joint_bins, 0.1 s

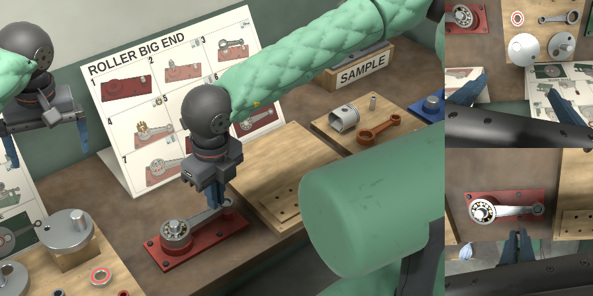R joints 115 18 -94 123 -70 79 76, 527 163 962, 0 0 -100, 45 -90 0, 6. L joints 145 66 -119 119 113 -101 50, 629 430 1084, 2 5 -100, -2 100 5, 110. Torso joints 480. Camera -211 351 1743, 73 -21 -65, -31 -95 -5

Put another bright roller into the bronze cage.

130 121 128 123 130 126 130 1 128 128 128 128 128 128 128 255 128
